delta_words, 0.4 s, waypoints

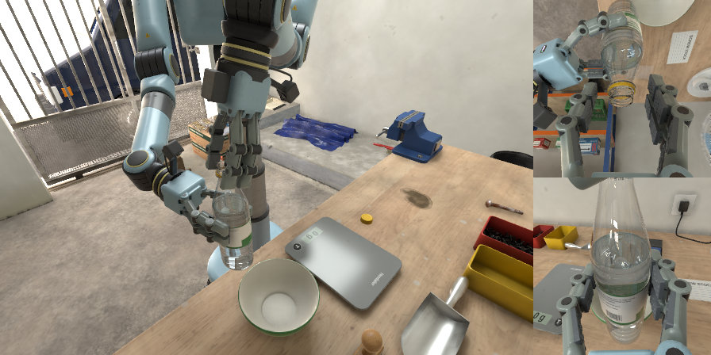R -63 314 333, 83 15 -54, -54 0 -84, 52. L -73 216 335, -27 94 -21, 61 -1 -80, 56. Camera 520, -2 56 83, 100 4 0

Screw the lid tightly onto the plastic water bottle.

R up 2 tipaway 0 close 5 L right 2 up 7 away 2 tipaway 0
